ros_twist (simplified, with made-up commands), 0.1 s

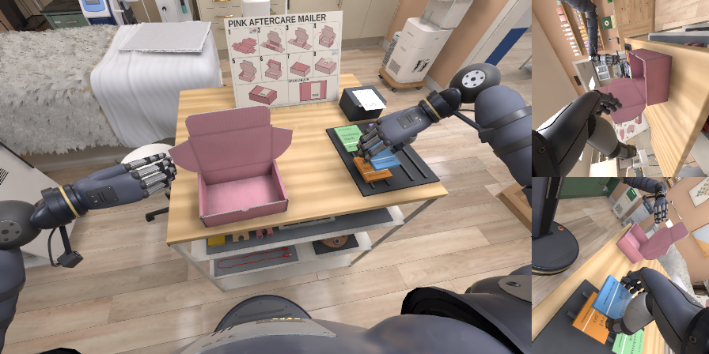R 460 -365 984, 17 1 -99, -12 99 -1, 65, tips 16 7 124, 21 87 125, 4 87 125, -13 87 122, -27 84 109. L 445 202 1028, 86 -23 -45, 19 97 -15, 78, tips 15 0 124, 21 -93 125, 4 -93 125, -13 -94 121, -28 -94 107. Base. Head -8 54. Camera 123 -10 1411, 58 -8 -81, -14 -99 0

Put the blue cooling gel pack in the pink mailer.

right_twist: {linear: {x: -0.021, y: 0.263, z: 0.015}, angular: {x: -0.01, y: 0.00, z: -0.05}}
right_gripper: {position: 0.050}
right_thumb: {thumb_x: 0.000, thumb_y: 0.000, thumb_z: 0.000}
right_index: {index_x: 0.000, index_y: 0.000, index_z: 0.000}
right_middle: {middle_x: 0.000, middle_y: 0.000, middle_z: 0.000}
right_ring: {ring_x: 0.000, ring_y: 0.000, ring_z: 0.000}
right_little: {little_x: 0.000, little_y: 0.000, little_z: 0.000}
left_twist: {linear: {x: 0.000, y: 0.000, z: 0.000}, angular: {x: 0.00, y: 0.00, z: 0.00}}
left_gripper: {position: 0.078}
left_thumb: {thumb_x: 0.000, thumb_y: 0.000, thumb_z: 0.000}
left_index: {index_x: 0.000, index_y: 0.000, index_z: 0.000}
left_middle: {middle_x: 0.000, middle_y: 0.000, middle_z: 0.000}
left_ring: {ring_x: 0.000, ring_y: 0.000, ring_z: 0.000}
left_little: {little_x: 0.000, little_y: 0.000, little_z: 0.000}
cmd_vel: {linear: {x: 0.000, y: 0.000}, angular: {z: 0.00}}
head: {pan: 0.00, tilt: 0.00}
